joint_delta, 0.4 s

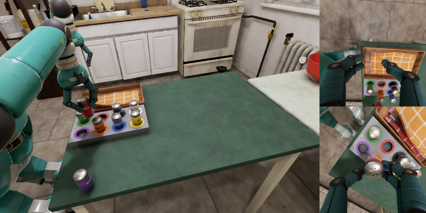R joints 153 53 -79 102 121 -97 40, 435 -23 148, -1 0 -100, 71 71 -1, 27, tips 0 -22 145, 12 26 147, -12 18 146. L joints 145 98 -65 120 -53 113 64, 383 282 179, 0 0 -100, 100 1 0, 40, tips 0 29 145, 12 -28 147, -12 -28 146. Torso joints 221. Base. Camera 621 -524 480, 12 78 -61, 98 -20 -6

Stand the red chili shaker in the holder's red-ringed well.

R508420483421488513495485t500511496i500485496m500499500 L501500501499501501501501t500500500i500500500m500500501 B500500500
